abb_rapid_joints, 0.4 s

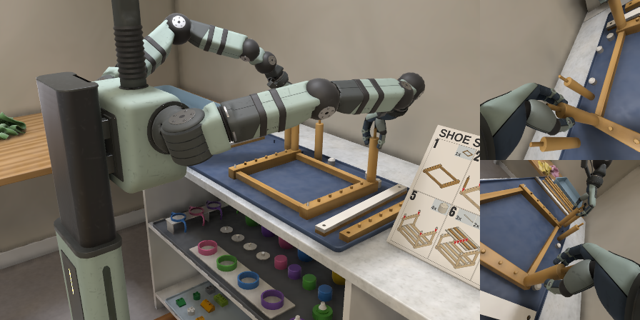R joints 108 25 25 32 -29 -79 -66, 633 -264 156, -1 -1 -100, 18 98 -1, 29, tips 13 18 104, 20 60 106, 5 60 105, -8 34 55. L joints 127 10 38 76 24 -19 -37, 640 64 158, 0 0 -100, -88 47 0, 22, tips 13 -22 105, 20 -57 106, 5 -56 105, -9 -34 56. Torso joints 675. Base. Camera -428 -1072 634, 55 75 -38, 80 -60 -2
T_ROB_R: MoveAbsJ [108.0,25.1,24.9,31.8,-28.8,-79.4,-66.2], vmax, fine, tool0;
T_ROB_R: g_MoveTo 29.3;
T_ROB_R: Set_thumb [12.9,18.4,104.4];
T_ROB_R: Set_index [19.8,60.4,105.8];
T_ROB_R: Set_middle [5.0,60.2,104.7];
T_ROB_R: Set_ring [-8.4,33.9,55.3];
T_ROB_L: MoveAbsJ [127.5,9.7,37.9,76.2,23.7,-18.5,-37.0], vmax, fine, tool0;
T_ROB_L: g_MoveTo 22.1;
T_ROB_L: Set_thumb [13.0,-21.8,104.5];
T_ROB_L: Set_index [20.4,-56.6,105.8];
T_ROB_L: Set_middle [5.0,-56.3,105.3];
T_ROB_L: Set_ring [-8.8,-33.8,55.7];
Set_torso [675.3];
Set_base [0.0,0.0,0.0];

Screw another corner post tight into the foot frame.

T_ROB_R: MoveAbsJ [108.1,25.2,24.8,32.0,-28.9,-79.3,-66.1], vmax, fine, tool0;
T_ROB_R: g_MoveTo 29.2;
T_ROB_R: Set_thumb [12.6,18.7,104.4];
T_ROB_R: Set_index [19.8,60.3,105.8];
T_ROB_R: Set_middle [5.3,60.2,105.4];
T_ROB_R: Set_ring [-8.4,34.0,55.1];
T_ROB_L: MoveAbsJ [116.8,9.7,33.8,52.9,-0.4,-54.2,-69.3], vmax, fine, tool0;
T_ROB_L: g_MoveTo 4.7;
T_ROB_L: Set_thumb [14.1,-35.9,100.5];
T_ROB_L: Set_index [19.3,-51.5,103.6];
T_ROB_L: Set_middle [5.0,-51.4,103.3];
T_ROB_L: Set_ring [-8.1,-33.8,52.8];
Set_base [0.0,0.1,0.0];
